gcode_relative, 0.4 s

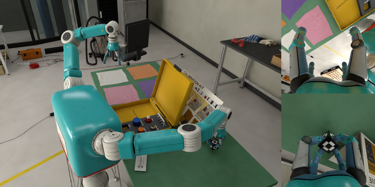R 612 -366 63, 0 0 -100, 35 94 0, 35, tips 0 -24 123, 27 0 123, 0 24 123, -22 0 123. L 350 334 357, 0 0 -100, 0 -100 0, 126, tips 0 73 123, 73 0 123, 0 -73 123, -73 0 123. Base. Camera -163 -861 952, 42 71 -56, 86 -52 -1

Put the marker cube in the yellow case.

T1 G91 G1 X-33.1 Y28.6 Z44.1 A0.2 B0.4 C-6.9 S19.9
T1 M100 (thumb) 0.0 3.2 -1.5
T1 M100 (index) -3.9 0.0 -2.2
T1 M100 (middle) 0.0 -4.1 -3.0
T1 M100 (ring) 4.3 0.0 -2.4
